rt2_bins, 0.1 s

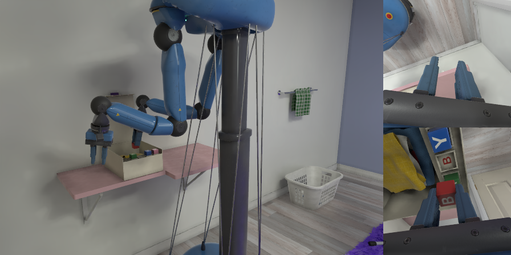R 413 97 178, 10 22 -97, -92 40 0, 29. L 263 456 211, 19 0 -98, 75 64 15, 30. Base. Camera -609 1116 556, 53 -82 -21, -84 -54 -1

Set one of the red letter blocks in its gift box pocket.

0 130 137 127 127 128 131 203 128 128 128 128 128 128 174 128 128 128
